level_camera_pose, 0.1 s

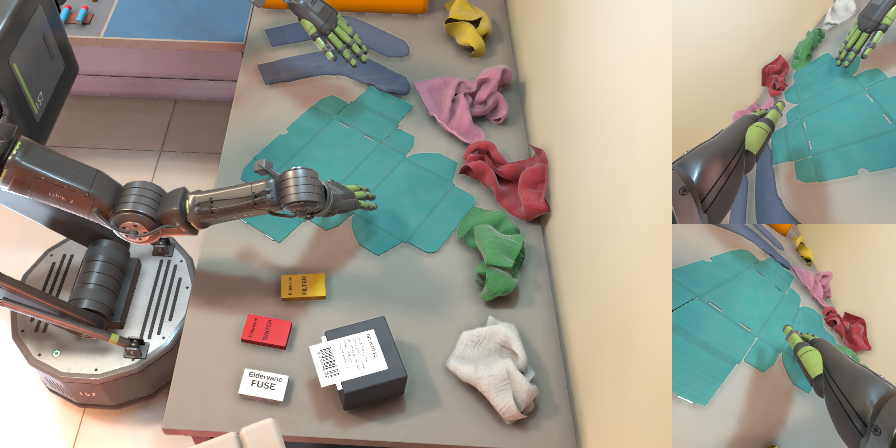R -10 1039 792, -4 100 -5, 62 6 78, 28, tips 56 104 75, 26 140 101, 4 153 102, -17 145 98, -39 120 89. L -38 918 1155, -3 100 2, -92 -3 39, 28, tips 56 -104 75, 26 -140 101, 5 -153 102, -17 -145 98, -39 -120 89. Base. Camera 1853, 0 79 61, 100 0 0
R498760448496600495562506578028t500500500i500500500m500500500r500500500l500500500 L490729539497600502408497539028t500500500i500500500m500500500r500500500l500500500 B500500500

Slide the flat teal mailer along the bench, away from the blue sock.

R498763448497600495562506578028i501503496l499502497 L496740541497600502414497551028i500497496r500501501l499498497
